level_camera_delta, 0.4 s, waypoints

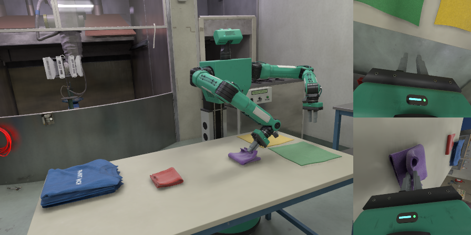R 385 539 1279, -71 64 -29, -59 -76 -27, 8. L 860 449 1499, 3 100 -7, -40 8 91, 24. Base. Camera 1383, -2 23 97, 100 7 0

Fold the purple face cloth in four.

R501501500500500500498 L500500500 B500499500
